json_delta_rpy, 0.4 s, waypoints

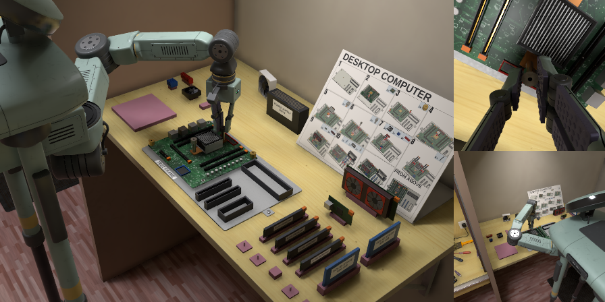R 664 36 926, -1 0 -100, -49 87 1, 15. Base. Camera -71 -976 1761, 48 65 -60, 80 -59 0

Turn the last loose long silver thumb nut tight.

{"arm": {"position": {"x": 0.0, "y": 0.3, "z": 0.0}, "rotation": {"roll": 0.4, "pitch": -0.3, "yaw": 0.0}, "grip": 0.22}, "base": {"forward": -0.2, "left": 0.0, "turn_left": 0.0}}
